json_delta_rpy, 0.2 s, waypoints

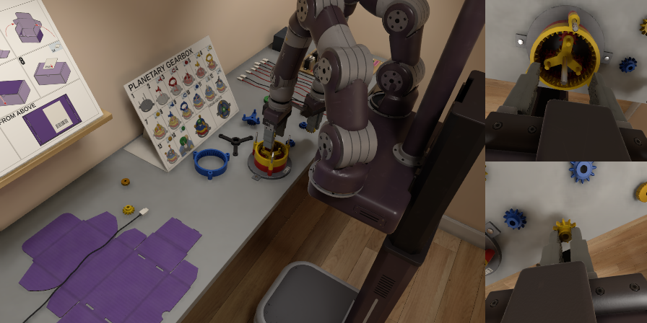R 283 -219 63, -1 0 -100, -32 -95 0, 15. L 333 -21 111, 0 0 -100, 1 -100 0, 66. Base. Camera -105 932 948, 37 -64 -67, -83 -55 7

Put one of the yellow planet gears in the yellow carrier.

{"right": {"position": {"x": 18.9, "y": 51.4, "z": 38.2}, "rotation": {"roll": 0.1, "pitch": 0.1, "yaw": 5.3}, "grip": 0.09}, "left": {"position": {"x": 7.2, "y": 22.5, "z": 31.9}, "rotation": {"roll": -0.1, "pitch": -0.1, "yaw": 1.0}}, "base": {"forward": 0.0, "left": -0.2, "turn_left": 0.0}}
